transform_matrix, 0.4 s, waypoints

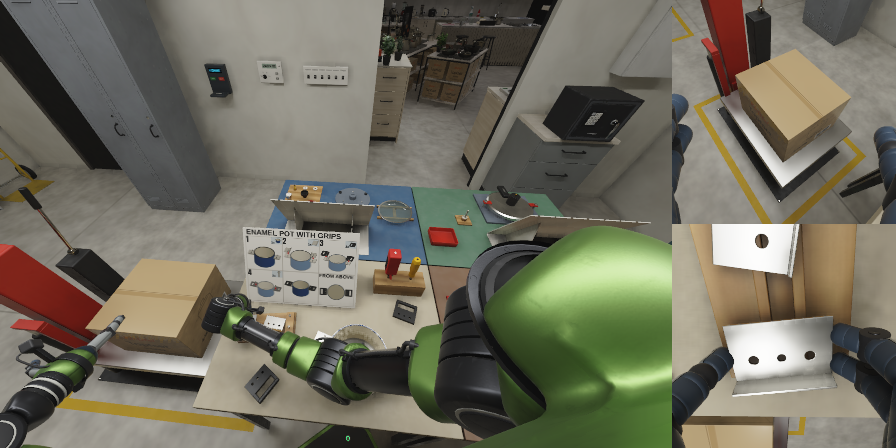R 565 58 909, -2 1 -100, -89 46 2, 67, tips 0 -44 145, 12 40 146, -12 40 146. L 562 367 1185, 82 22 -53, 25 -97 0, 126, tips 0 75 145, 12 -74 147, -12 -74 147. Base. Camera 104 -38 1768, 61 -35 -71, -50 -87 0
right matrix: -0.464 -0.886 -0.019 0.565 -0.886 0.464 0.007 0.058 0.003 0.020 -1.000 0.909; gripper: 0.067; thumb: 0.000 -0.044 0.145; index: 0.012 0.040 0.146; middle: -0.012 0.040 0.146
left matrix: 0.513 0.255 0.820 0.562 0.135 -0.967 0.216 0.367 0.848 0.000 -0.530 1.185; gripper: 0.126; thumb: 0.000 0.075 0.145; index: 0.012 -0.074 0.147; middle: -0.012 -0.074 0.147
base: 0.000 0.000 0.000

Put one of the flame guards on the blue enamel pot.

right matrix: -0.463 -0.886 -0.017 0.565 -0.886 0.463 0.005 0.058 0.003 0.018 -1.000 0.995; gripper: 0.053; thumb: 0.000 -0.033 0.144; index: 0.012 0.031 0.145; middle: -0.012 0.031 0.145
left matrix: 0.512 0.255 0.820 0.562 0.135 -0.967 0.216 0.367 0.848 0.000 -0.530 1.185
